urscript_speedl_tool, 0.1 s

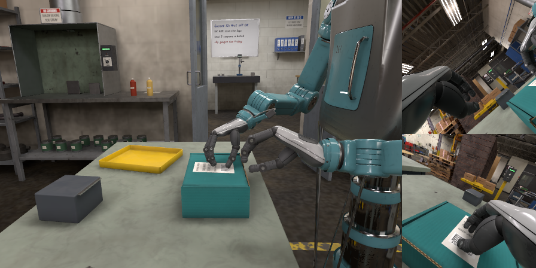R 52 268 730, -16 90 -40, -98 -19 -5, 25, tips 16 27 124, 21 67 125, 4 68 126. L 101 200 543, -82 56 15, 55 83 -10, 13, tips 15 -33 124, 21 -61 125, 4 -61 125. Base. Camera 370, 0 25 97, 100 2 0

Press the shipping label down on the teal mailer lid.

speedl(in_tool([0.012, 0.007, -0.026, 0.00, 0.00, 0.00]), a=5) # right
rq_move(177) # right
set_thumb([0.000, 0.000, 0.000]) # right
set_index([0.000, 0.000, 0.000]) # right
set_middle([0.000, 0.000, 0.000]) # right
speedl(in_tool([0.000, 0.000, 0.000, 0.00, 0.00, 0.00]), a=5) # left
rq_move(220) # left
set_thumb([0.000, 0.000, 0.000]) # left
set_index([0.000, 0.000, 0.000]) # left
set_middle([0.000, 0.000, 0.000]) # left
set_base([0.000, 0.000, 0.00])
